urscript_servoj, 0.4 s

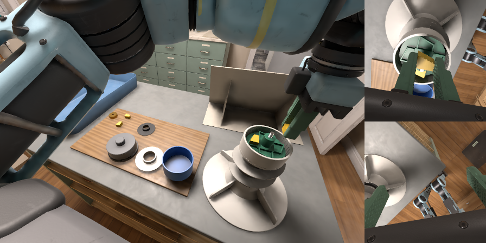R joints 155 61 -95 106 -66 110 -97, 438 -332 308, 0 0 -100, -57 -82 0, 110. L joints 148 -5 -97 67 120 -92 -17, 485 -90 267, 0 1 -100, -100 -2 0, 23. Torso joints 365. Base. Head 23 42. Camera 206 32 473, 69 28 -67, 38 -92 0
servoj([2.6972, 1.0581, -1.6502, 1.8437, -1.1548, 1.9141, -1.6857]) # right
rq_move(0) # right
servoj([2.5906, -0.0934, -1.7016, 1.1752, 2.0905, -1.6116, -0.3019]) # left
rq_move(202) # left
set_torso([0.365])
set_base([0.000, 0.000, 0.0000])
set_head([0.3929, 0.7331])

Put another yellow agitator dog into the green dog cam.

servoj([2.5516, -0.0866, -1.7478, 1.2382, 2.0680, -1.5368, -0.2840]) # left
rq_move(215) # left
set_base([0.000, 0.000, -0.0001])
